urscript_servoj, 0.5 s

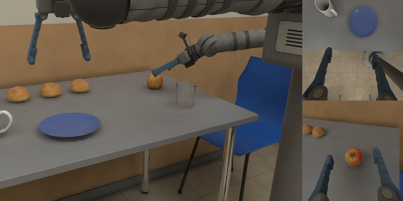R joints 49 42 -70 86 29 -38 63, 733 -217 95, 81 22 -54, 26 -97 0, 124. L joints 67 75 -57 105 123 -113 44, 500 450 282, 16 -6 -98, -36 -93 0, 124. Camera -260 925 479, 64 -69 -33, -73 -69 4
servoj([0.8632, 0.7329, -1.2150, 1.5012, 0.5005, -0.6716, 1.0914]) # right
rq_move(0) # right
servoj([1.1779, 1.3092, -0.9874, 1.8247, 2.1551, -1.9782, 0.7625]) # left
rq_move(0) # left

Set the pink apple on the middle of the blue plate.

servoj([0.8569, 0.6894, -1.2215, 1.4155, 0.4762, -0.6161, 1.0675]) # right
servoj([1.1780, 1.3087, -0.9875, 1.8239, 2.1551, -1.9784, 0.7622]) # left
